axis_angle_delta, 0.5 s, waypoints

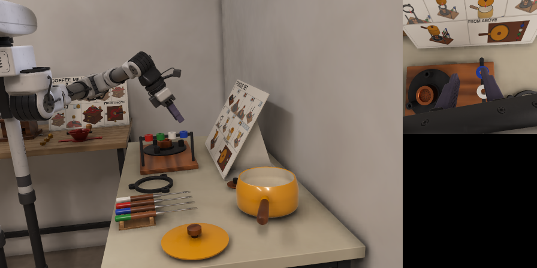R 690 73 175, 50 10 -86, 20 -98 0, 38. Base. Camera 626 -1205 445, 11 96 -25, 99 -12 -6

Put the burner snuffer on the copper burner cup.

position: 7.6 -15.2 -1.8; rotation: -0.01 0.01 -1.00 18.7
base: 0.0 0.0 0.0
